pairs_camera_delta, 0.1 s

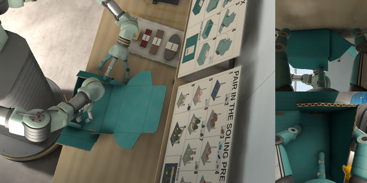R -270 89 1627, -39 42 82, -68 -74 5, 99, tips 0 -60 146, 50 30 146, -46 28 146. L -123 -77 1658, -37 90 25, 89 26 39, 142, tips 0 82 146, 71 -41 146, -71 -42 147. Base. Camera 1593, 4 -35 -94

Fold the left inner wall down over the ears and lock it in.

R: position x=-6 y=+4 z=+11 rotation rx=+1.6 ry=-2.8 rz=+0.6 grip=+1 thumb thumb_x=+0 thumb_y=+0 thumb_z=+1 index index_x=-1 index_y=-1 index_z=+0 middle middle_x=-2 middle_y=+0 middle_z=+1 | L: position x=-12 y=+28 z=-13 rotation rx=-3.8 ry=-0.2 rz=+1.3 thumb thumb_x=+0 thumb_y=-1 thumb_z=+0 index index_x=+0 index_y=+0 index_z=+0 middle middle_x=-1 middle_y=+2 middle_z=+0 | base forward=+0 left=+0 turn_left=+0.0
